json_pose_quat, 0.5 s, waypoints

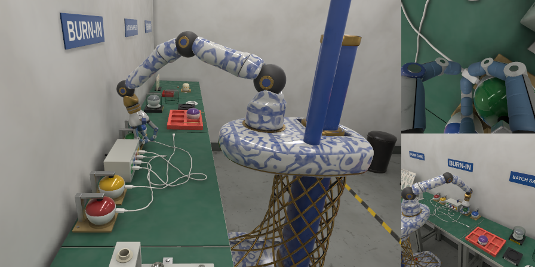R 523 -184 35, -34 3 -94, 94 -3 -34, 13, tips 0 -20 136, 12 2 133, -11 3 133. Base. Camera 349 953 535, -5 -93 -37, -100 4 4
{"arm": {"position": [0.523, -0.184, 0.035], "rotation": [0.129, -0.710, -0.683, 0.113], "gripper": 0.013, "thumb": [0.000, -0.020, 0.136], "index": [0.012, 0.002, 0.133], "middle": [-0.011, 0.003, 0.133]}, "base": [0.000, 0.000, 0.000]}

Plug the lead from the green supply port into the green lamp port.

{"arm": {"position": [0.533, -0.183, 0.041], "rotation": [0.125, -0.711, -0.684, 0.110], "gripper": 0.000, "thumb": [0.000, -0.004, 0.126], "index": [-0.003, -0.001, 0.123], "middle": [0.003, -0.002, 0.124]}}
